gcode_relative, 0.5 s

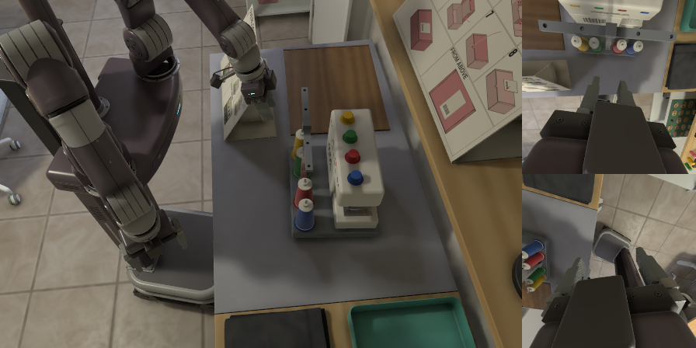R 246 -364 372, 0 0 -100, -77 -64 -1, 94. L 413 40 413, 26 2 -96, 6 -100 0, 34. Base. Camera 569 -677 1226, -14 53 -83, 98 18 -5

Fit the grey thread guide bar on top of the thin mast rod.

M2
